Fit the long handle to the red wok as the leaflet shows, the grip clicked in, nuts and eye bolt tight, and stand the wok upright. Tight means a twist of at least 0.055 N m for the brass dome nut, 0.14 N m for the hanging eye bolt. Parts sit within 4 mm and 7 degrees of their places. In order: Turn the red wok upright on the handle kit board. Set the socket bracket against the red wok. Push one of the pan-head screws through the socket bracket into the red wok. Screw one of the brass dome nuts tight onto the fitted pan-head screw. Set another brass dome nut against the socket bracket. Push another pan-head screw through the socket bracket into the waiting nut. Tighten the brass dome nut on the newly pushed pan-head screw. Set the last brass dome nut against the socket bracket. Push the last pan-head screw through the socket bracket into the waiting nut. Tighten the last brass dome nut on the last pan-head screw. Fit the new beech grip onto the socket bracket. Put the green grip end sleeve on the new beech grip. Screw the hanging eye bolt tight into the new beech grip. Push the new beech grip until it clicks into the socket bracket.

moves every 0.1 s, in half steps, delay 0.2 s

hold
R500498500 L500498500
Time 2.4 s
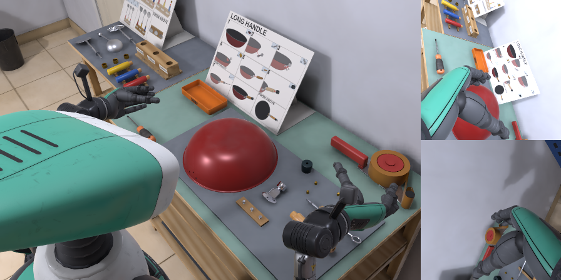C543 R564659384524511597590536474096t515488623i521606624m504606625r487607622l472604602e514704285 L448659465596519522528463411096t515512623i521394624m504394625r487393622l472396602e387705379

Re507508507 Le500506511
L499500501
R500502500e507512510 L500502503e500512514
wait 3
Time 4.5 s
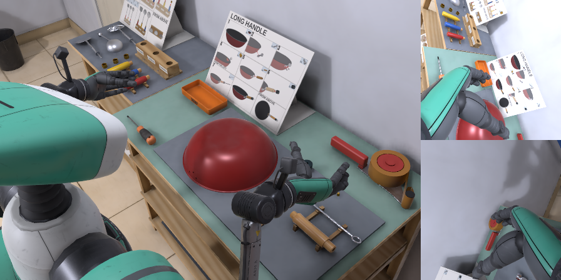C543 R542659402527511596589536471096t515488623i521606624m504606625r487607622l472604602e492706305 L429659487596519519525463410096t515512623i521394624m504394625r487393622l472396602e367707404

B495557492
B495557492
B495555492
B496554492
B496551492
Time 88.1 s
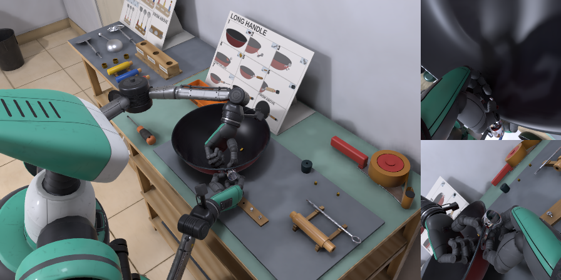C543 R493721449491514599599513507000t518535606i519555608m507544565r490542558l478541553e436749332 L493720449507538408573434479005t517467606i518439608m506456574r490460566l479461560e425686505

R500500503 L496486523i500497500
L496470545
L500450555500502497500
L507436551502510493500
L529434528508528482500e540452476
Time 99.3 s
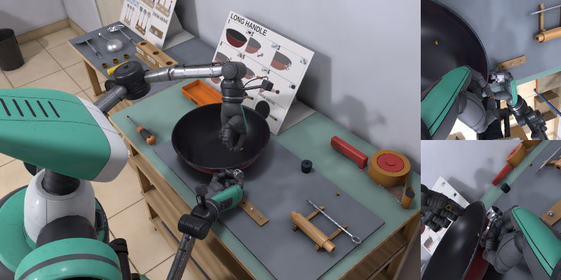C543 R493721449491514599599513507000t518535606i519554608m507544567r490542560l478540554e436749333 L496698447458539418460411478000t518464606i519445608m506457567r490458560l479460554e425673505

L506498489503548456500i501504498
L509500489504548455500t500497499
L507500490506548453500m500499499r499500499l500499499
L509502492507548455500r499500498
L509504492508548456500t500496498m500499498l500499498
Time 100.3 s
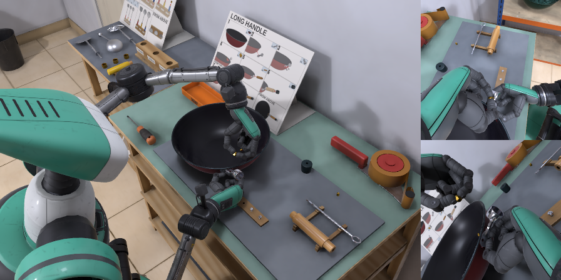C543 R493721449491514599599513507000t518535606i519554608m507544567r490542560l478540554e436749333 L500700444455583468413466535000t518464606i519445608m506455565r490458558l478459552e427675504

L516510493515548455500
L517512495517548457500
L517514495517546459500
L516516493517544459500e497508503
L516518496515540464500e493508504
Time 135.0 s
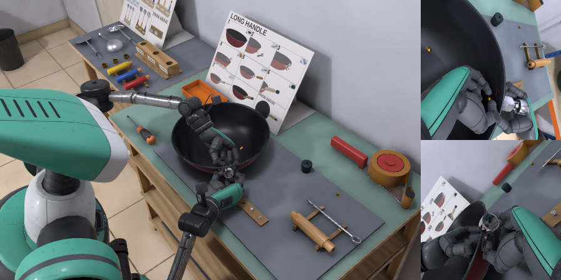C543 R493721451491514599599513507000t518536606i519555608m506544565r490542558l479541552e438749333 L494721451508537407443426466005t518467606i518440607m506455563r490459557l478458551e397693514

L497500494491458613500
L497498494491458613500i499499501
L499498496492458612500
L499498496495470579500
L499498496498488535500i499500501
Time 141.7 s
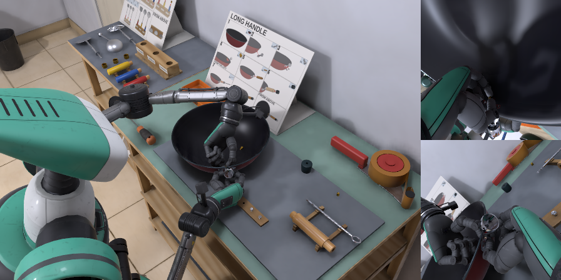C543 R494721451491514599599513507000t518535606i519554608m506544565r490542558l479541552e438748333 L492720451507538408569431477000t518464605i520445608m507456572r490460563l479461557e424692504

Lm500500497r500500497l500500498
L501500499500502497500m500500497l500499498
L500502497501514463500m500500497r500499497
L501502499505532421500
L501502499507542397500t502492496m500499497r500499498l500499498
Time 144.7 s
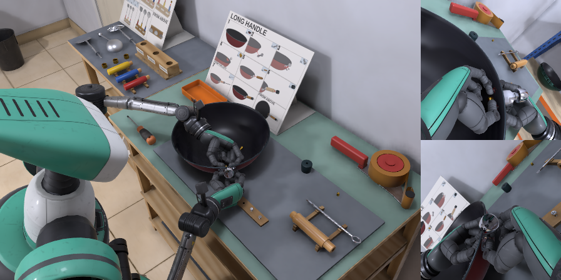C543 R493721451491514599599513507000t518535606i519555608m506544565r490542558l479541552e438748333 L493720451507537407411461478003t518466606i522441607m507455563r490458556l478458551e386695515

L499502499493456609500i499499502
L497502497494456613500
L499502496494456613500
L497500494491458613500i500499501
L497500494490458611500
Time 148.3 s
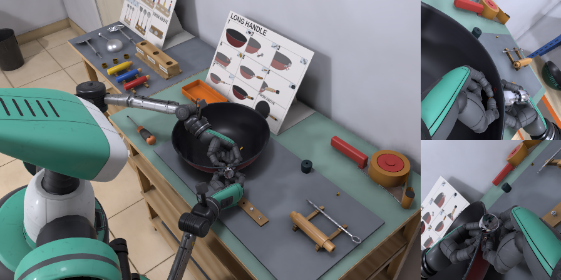C543 R494721451491514599599513507000t518535606i519554608m506544565r490542558l479541552e438748333 L493721451506539408405474482000t518464606i520445608m506455563r490457556l478459551e386694515

hold
hold
Lt500493496i500507496
Lt500497499i500503499
Lt500501500i501500500
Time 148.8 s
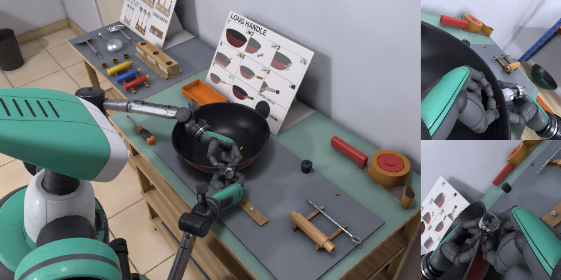C543 R494721451491514599599513507000t518535606i519555608m506544565r490542558l479541552e438748333 L494721451507538408401489488000t518464606i520445608m506455563r490457556l478459551e384699514

Li501499500
Lt500502500i500497500
Lt500503500i500496500
Lt500503500i500495501
hold
L499500499501500504500t500499500i500496501
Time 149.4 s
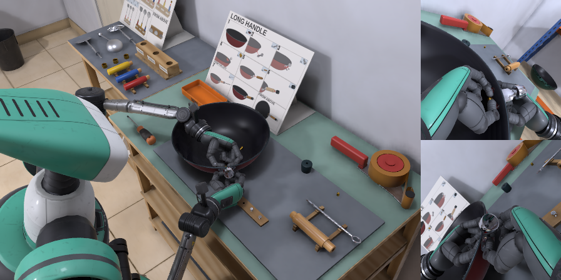C543 R494721451491514599599513507000t518535606i519555608m506544565r490542558l479541552e438748333 L494720451508538408401489488002t518466606i520444607m506455563r490457556l478459551e384699514

L499500499498490530500t500499500
L497500497494478558500i499496501
L497502497494472575500
L497502497494466590500
L499502499493458603500
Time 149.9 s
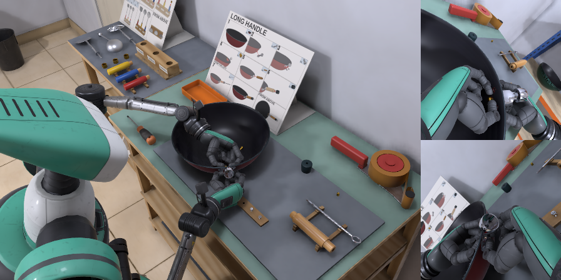C543 R494721451491514599599513507000t518535606i519555608m506544565r490542558l479541552e438748333 L493720451507537407407469481004t518467606i520441607m506455563r490457556l478459551e385695515

L499504499492456612500i500499502
L499502496491456613500
L497500494491456613500
L497500494492458612500i500499501
L497500494492458612500i500499501
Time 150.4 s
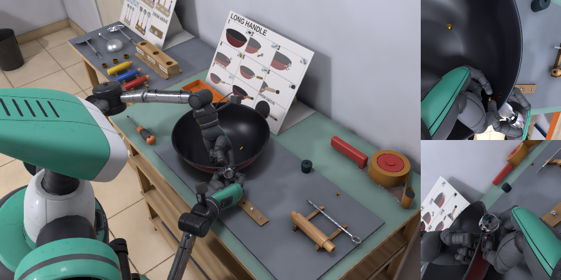C543 R493721451491514599599513507000t518535606i519554608m506544565r490542558l479541552e437748333 L493720451508537407479410462004t518467606i520440608m506455563r490457556l478459551e404695512

L497498494491460604500e580486463
L499498496494476566500i500499501
L499500496496492525500
hold
hold
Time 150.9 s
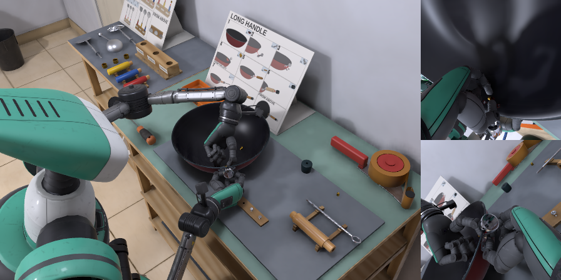C543 R493721451491514599599513507000t518535606i519554608m506544565r490542558l479541552e437748333 L493720451507538408568430476004t518467606i520441608m506455563r490457556l478459551e424693504

Lt500495500i499504500m500501512r500503510l501502509
Li499505500e500490503
hold
Lt500502500i500504500l500500502
L499498496t500499498i500502498m500500499l500500499
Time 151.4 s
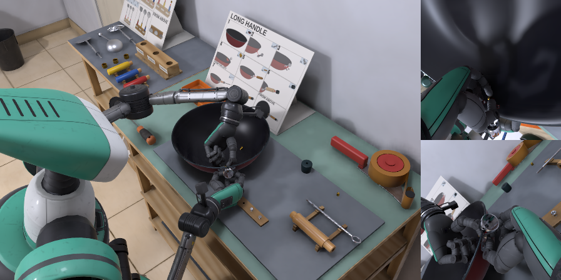C543 R493721451491514599599513507000t518535606i519554608m506544565r490542558l479541552e437748333 L493720451507538408568431477000t518464606i519444608m506457572r490460563l479461558e424692504

L499498496t500495497i500505497m500500497r500500497l500500497
Lt500491495i501507495
Lt501492496m500500497r500500497l501500497
Lt501491496i502509496m500500497r500500497
Lm500500497l501499498
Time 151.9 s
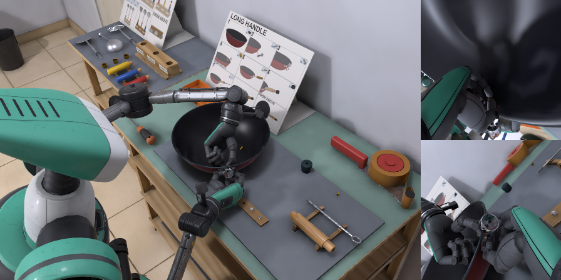C543 R493721451491514599599513507000t518535606i519554608m506544565r490542558l479541552e438748333 L493720451507538408568431477000t518464606i519445607m506456572r490460563l479461557e424691504

Lm500500497r500500497l500500498
Li501508495m500500497l500500498
L500500497502510476500m500500497r500499497l500500498e486492511
L500500497505526432500
L500502497507538403500i499508495m500500497r500499498l500499498
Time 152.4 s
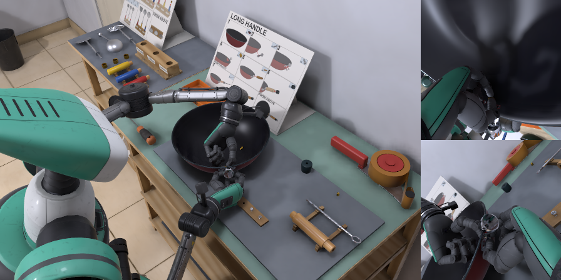C543 R493721451491514599599513507000t518535606i519554608m506544565r490542558l479541552e438748333 L492720451507538408569431477000t519464606i521446608m506456567r490460560l479460554e424691504

L500502497507544391500
L500500497509546390500
L500500497509546390500m500499499r500499499l500499499
L502500496509544390500
L500498494508544388500
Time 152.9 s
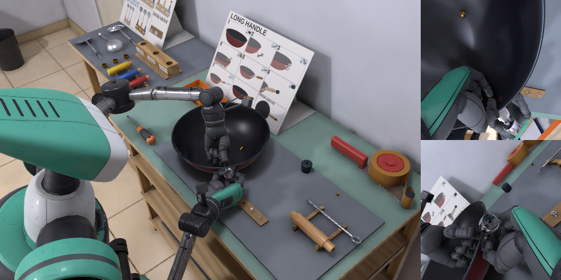C543 R493721451491514599599513507000t518535606i519554608m506544565r490542558l479541552e438748333 L493721451507538408488408462000t518464606i519445608m506456564r490459557l478459552e406692512

L500498494506542395500r499499499
L502498496507538408500
L502498496505532418500
L501498499503520442500e482536490
L500504500501508475500
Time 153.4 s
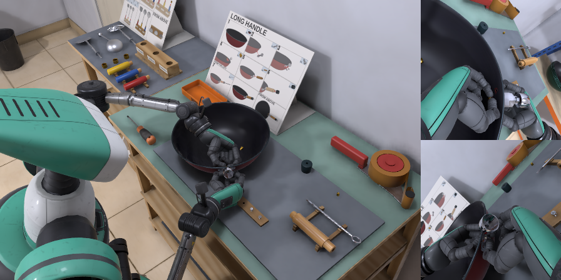C543 R493721451491514599599513507000t518535606i519554608m506544565r490542558l479541552e438748333 L493721451506538408409464479000t519464606i519445608m506455563r490458556l478459551e386694515

hold
Lt498492496i501509495r500499500
L500504500500500500500i501508496
Lt499497498i500504498
Lt500500499i501500500r500501500
Lt500501500i500499500
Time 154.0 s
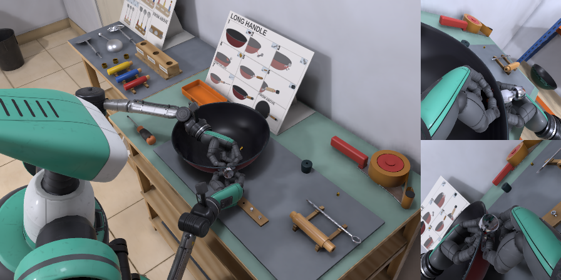C543 R493721451491514599599513507000t518535606i519554608m506544565r490542558l479541552e438748333 L494720450507538408401489488000t520463606i519447607m506455563r490457556l478458551e384699514

Lt500502500i500497500
Lt500503500i500496500
Lt500504501i500495500
Lt500503500i500495501
Lt500501500
Lt500499499i499496501
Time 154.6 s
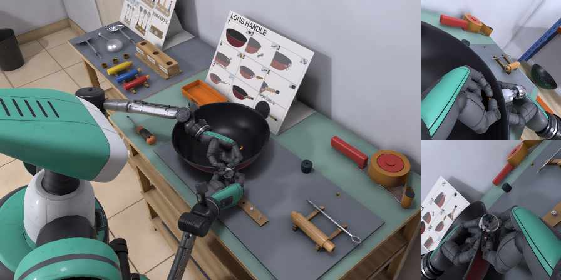C543 R493721451491514599599513507000t518535606i519554608m506544565r490542558l479541552e438748333 L494721451507538408401489488002t520466606i520444606m506455563r490458556l478459551e384699514

hold
L497500497498492524500t500499500i499497501
L497500497496480554500
L497502497494472572500
L499502499493466586500i500499501
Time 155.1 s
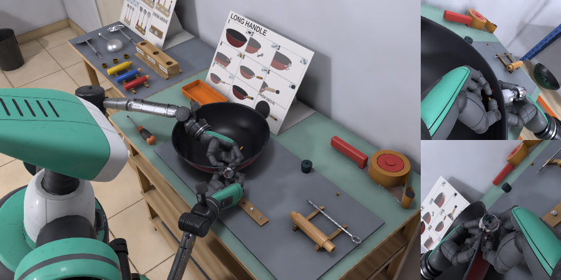C543 R493721451491514599599513507000t518535606i519554608m506544565r490542558l479541552e438748333 L493720451507538408404478484004t520466606i519440607m506455563r490458556l478459551e384697514

L499502499491460602500
L497504497492456612500i500500502
L497502497492456612500
L499500496492458612500
L497500494491458613500e604494468
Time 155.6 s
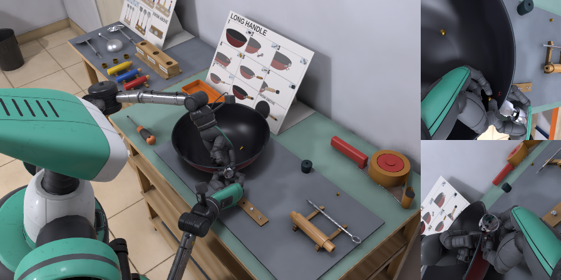C543 R493721451491514599599513507000t518535606i519554608m506544565r490542558l479541552e438748333 L493720451508537407464414463003t520466606i519441607m506455563r490458556l478459551e397694514

L497498494491458613500
L497498494493458609500e585490461
L499498496494472575500i500499500
L499498496498488532500
hold
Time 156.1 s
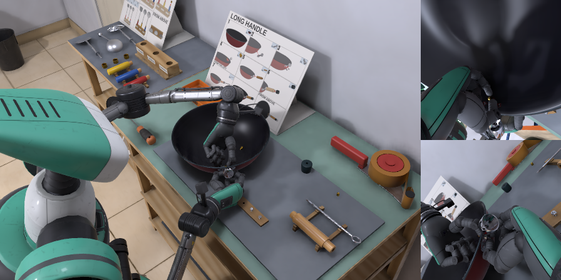C543 R493721451491514599599513507000t518535606i519554608m506544565r490542558l479541552e438749333 L493720451507538408563427475003t520466606i519442608m506455563r490458556l478459551e422693506

hold
Lt498499501i499500501m500501508r500502507l501502506
Lt498495501i500504501m500501511r500502510l501502509e501492501
hold
L499498496t499496500i500504501
Lt500500499i500501499
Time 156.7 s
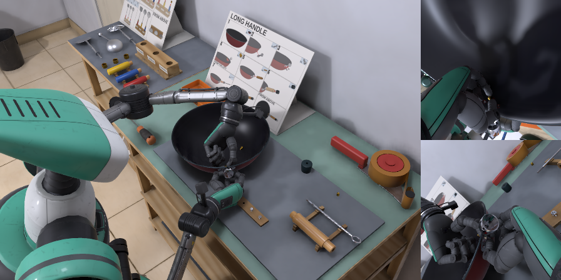C543 R493721451491514599599513507000t518535606i519554608m506544565r490542558l479541552e438749333 L492720451507538408569431477000t518465607i519443608m506457570r490460562l479461556e424692504

Lt500497497i501504497m500500499r500500499l500500498
Lt500493495i501508495m500500497r500500497
Lt500492495i501509495l501500497
Lt501491495m500500497r500500497
Li502509495m500500497r500500497l501499498
Lm500500497l500500498
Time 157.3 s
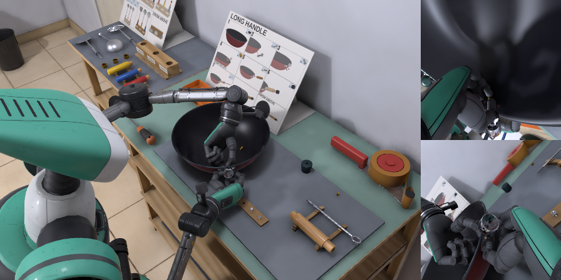C543 R493721451491514599599513507000t518535606i519554608m506544565r490542558l479541552e438749333 L492720451507538408569431477000t518464606i519444608m506456571r490460563l479461557e424692504

Lm500500497r500500497l500500498
L500498497499502496500
L500500497501514463500m500500497r500499497l500499498e477486516
L500500497505532421500
L500500497507542397500t500491496m500500497r500499498l500499498
L501502499507544391500
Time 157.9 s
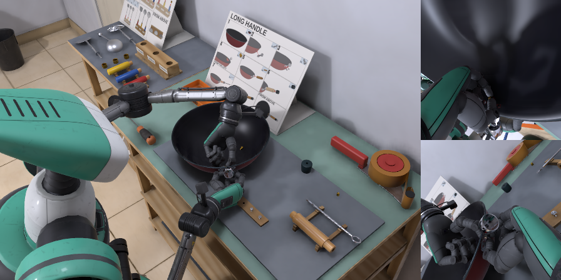C543 R494721451491514599599513507000t518535606i519554608m506544565r490542558l479541552e438748333 L493720451507538408560425474000t519464606i519445608m507456566r490460559l479460554e422691506

L503500497509544390500
L502498496509544390500m500499499r500499499l500499499
L502498496508544388500
L502498496506544390500
L500496494507540400500r499499499
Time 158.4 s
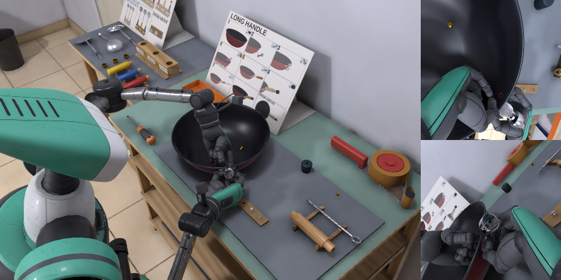C543 R494721451491514599599513507000t518536606i519554608m506544565r490542558l479541552e438748333 L493721451506538408461416463000t519463606i519444608m507456563r490459557l478459552e399692514

L500498494507534414500
L501500499505528427500i501510495r500499499
L500502500501518452500
L500502500501506480500
Lt499493497
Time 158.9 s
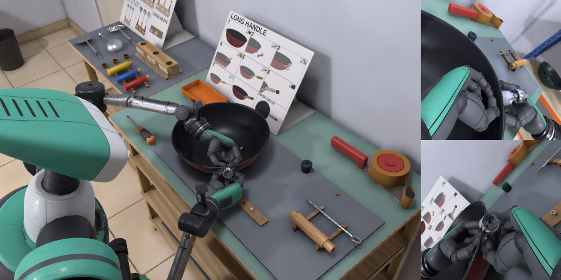C543 R493721451491514599599513507000t518535606i519554608m506544565r490542558l479541552e437748333 L493720450506538408403480485000t520461606i519445607m507455563r490458556l478458551e385695515

Lt499493496i501506497
hold
Lt499496497i501503498m500500502r500500502l501501501
Lt498502500i499496501m500503504r500501503l501503503
Lt498507502i499491502m500501509r500502508l501502507
Lt498508502i498490502m500500506r500501505l500501504
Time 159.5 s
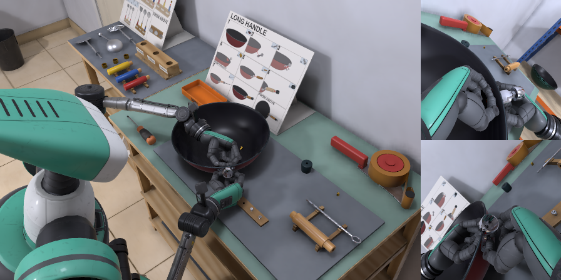C543 R493721451491514599599513507000t518535606i519554608m506544565r490542558l479541552e437748333 L494720450508538408401489488000t520460605i520449606m507455564r490458557l478459552e384696514

Lt498507502i499491502m500500504l500500503
Li499493501m500500502r500500502l500500502
Lt500501500i499494501m500500502
L500500497498500504500t500499499m500500502r500500502l500500502
L499500496496492528500m500500502r500500502
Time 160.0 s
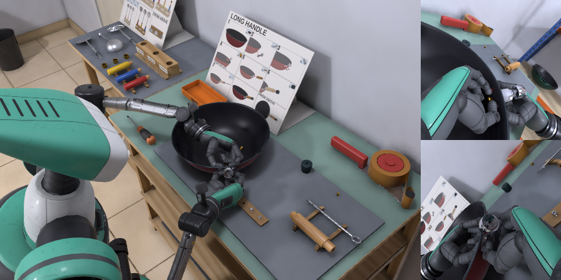C543 R493721451491514599599513507000t518535606i519554608m506544565r490542558l479541552e438748333 L493720451508538408401489487005t518468607i518439607m507457572r490459563l479461558e384696514

L499502496494480558500i499497502
L499504496493470578500i499498502r500501501
L497504497493464592500
L497504497491458604500i499499502
L499504496492456612500i499499502
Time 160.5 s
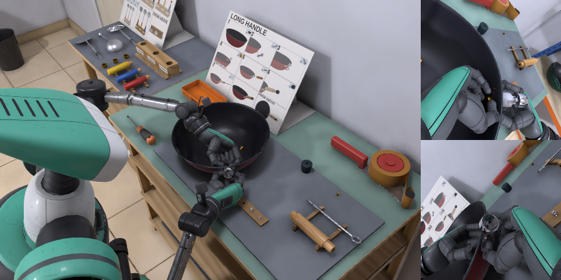C543 R493721451491514599599513507000t518535606i519554608m506544565r490542558l479541552e438748333 L493720451507537407418450473005t518467606i518437607m507457574r490460566l478461559e387693515

L499504496492456614500i499500502
L497502494491456613500
L497500494491456613500i499499502
L499498493491458613500
L499498493490460606500e582490461
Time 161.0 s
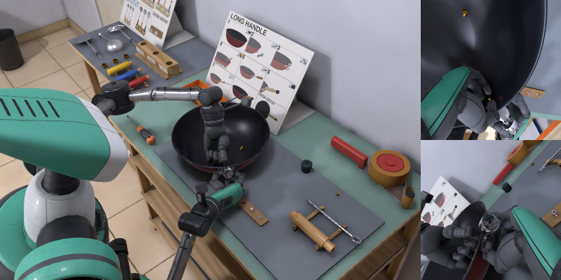C543 R493721451491514599599513507000t518535606i519554608m506544565r490542558l479541552e438748333 L493720451508537408511408463004t518467606i518439608m507457574r490460566l478461559e408693511

L497500494495476568500
L497500494498492527500i499497502
hold
hold
L500502494502514468500t500498500i500501501
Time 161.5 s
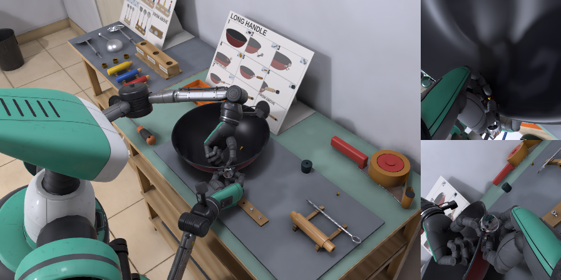C543 R493721451491514599599513507000t518535606i519554608m506544565r490542558l479541552e437748333 L492720451507538408568431477003t518467606i518440608m507457574r490460566l478461559e424691504

L500502494505526432500t500496500i500504500
L499502496505532418500t500496500i501505500
L500502497505534418500t500497500i501504500e434500529
L502502496507534417500t500502500i500499500
L502500496507532422500t500498498i500503498m500500499r500500499l501500499
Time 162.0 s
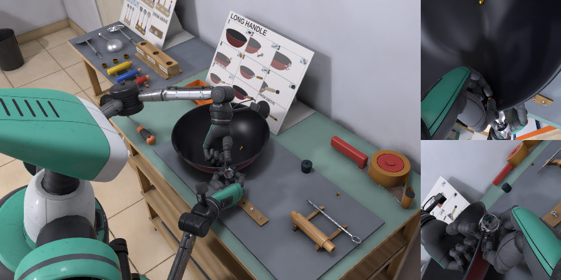C543 R494721451491514599599513507000t518535606i519554608m506544565r490542558l479541552e438748333 L493720451507538408517408464000t518464606i519444608m507457574r490460566l478461559e413692510

L500498497503520451500t500497498m500500498r500499498l501500498
Lt501495498i501504499m500500497r500500497
L502498496499500496500i501505498r500500497l500500498
L502500496499502493500t500495498i501506498m500500498r500499498l500500498
L502500496501516460500i501507497m500499498r499499498
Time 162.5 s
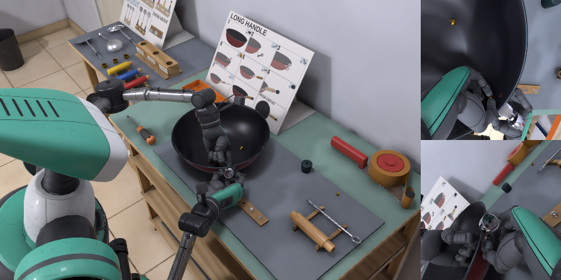C543 R494721451491514599599513507000t518535606i519554608m506544565r490542558l479541552e438748333 L493721451507538408477411461000t518463605i519444607m507457572r490460564l479461558e403692513

L502500496504532425500t500494497m500499498l500499499
L502498496507538408500t500492496i501508496l500499499
L503496494506536410500i502509496m500500499r500500499
L502498496503522442500t500491495i502509495m500500499l500500499e465496503
L502500496501508477500i502510494m500500498r500500499
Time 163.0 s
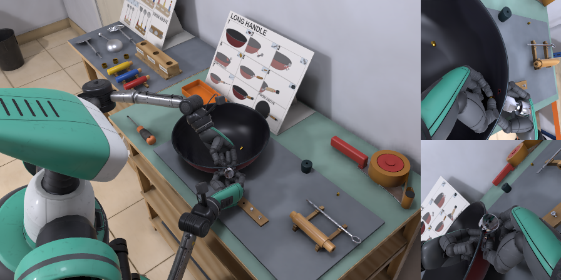C543 R494721451491514599599513507000t518536606i519554608m506544565r490542558l479541552e438748333 L493721451506538408427438469000t518464606i519444608m507456569r490459561l478460555e392693515

Lt501490494i502511493r500499499
hold
L499498496t501491496i502509495
Lt500497499i500503499r500501500
Lt500501500i500499500
Lt500502500
